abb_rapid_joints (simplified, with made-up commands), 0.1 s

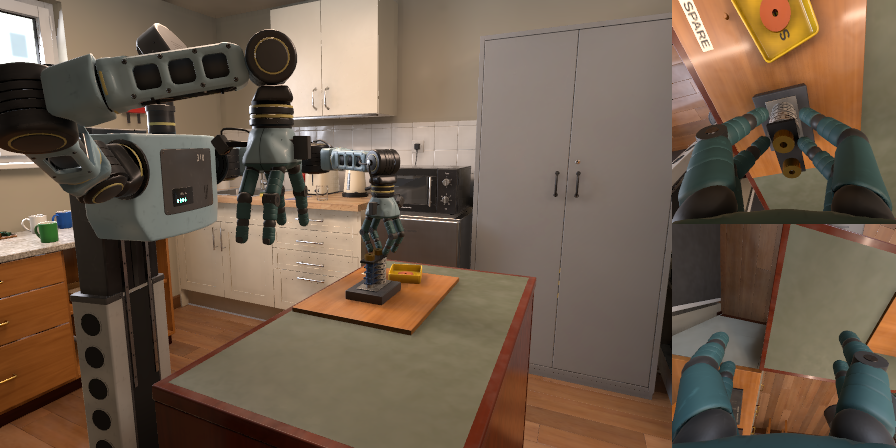R joints 128 59 -113 90 -71 100 119, 481 -338 1144, 0 0 -100, 0 100 0, 112, tips 19 -66 131, 19 66 131, -19 66 131, -19 -66 131. L joints 92 41 -92 84 -89 89 16, 540 210 990, 0 0 -100, 89 -45 0, 31, tips 19 23 131, 19 -24 131, -19 -24 131, -19 24 131. Torso joints 722. Base. Camera 730 -905 1253, -27 95 -18, 96 27 -1
T_ROB_R: MoveAbsJ [128.3,59.3,-113.0,90.3,-71.1,100.3,118.9], v10, fine, tool0;
T_ROB_R: g_MoveTo 111.7;
T_ROB_R: Set_thumb [18.6,-65.9,131.2];
T_ROB_R: Set_index [18.6,65.7,131.2];
T_ROB_R: Set_middle [-18.6,65.7,131.2];
T_ROB_R: Set_ring [-18.6,-65.7,131.2];
T_ROB_L: MoveAbsJ [91.6,41.5,-92.0,84.3,-88.8,89.0,15.8], v10, fine, tool0;
T_ROB_L: g_MoveTo 30.5;
T_ROB_L: Set_thumb [18.6,23.0,131.3];
T_ROB_L: Set_index [18.6,-23.7,131.0];
T_ROB_L: Set_middle [-18.6,-23.5,131.3];
T_ROB_L: Set_ring [-18.6,24.0,131.2];
Set_torso [722.0];
Set_base [0.0,0.0,0.0];

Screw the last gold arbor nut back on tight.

T_ROB_L: MoveAbsJ [91.4,43.6,-91.7,88.0,-89.0,89.1,52.3], v150, fine, tool0;
T_ROB_L: g_MoveTo 30.4;
T_ROB_L: Set_thumb [18.6,23.5,131.3];
T_ROB_L: Set_index [18.6,-24.3,131.3];
T_ROB_L: Set_middle [-18.6,-23.8,131.2];
T_ROB_L: Set_ring [-18.6,24.7,131.3];
Set_base [-0.2,0.2,0.0];
